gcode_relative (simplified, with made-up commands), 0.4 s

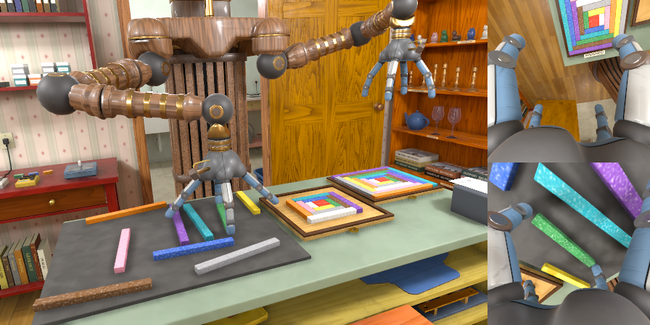R 611 -134 28, 0 0 -100, -99 11 0, 174, tips 0 -97 179, 146 0 158, 0 97 179, -146 0 158. L 465 553 297, 0 0 -100, 57 -82 0, 195, tips 0 110 179, 110 0 179, 0 -110 179, -110 0 179. Camera 1461 -349 418, -91 30 -27, 32 95 -4

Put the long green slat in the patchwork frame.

T1 G91 G1 X0.2 Y0.1 Z-0.8 A0.0 B0.0 C0.0 S164.3
T1 M100 (thumb) 0.0 4.9 0.0
T1 M100 (middle) 0.0 -6.4 0.1
